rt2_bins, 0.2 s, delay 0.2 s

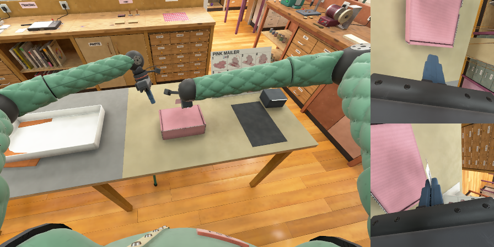R 763 41 196, 62 15 -77, 75 18 64, 0. L 753 199 184, -32 -32 -89, -92 -12 37, 0. Base. Head 2 50. Camera 143 6 751, 63 2 -77, 4 -100 0

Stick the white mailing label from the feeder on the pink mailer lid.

0 116 125 119 128 128 128 255 128 128 128 128 128 128 254 128 128 128 128 128
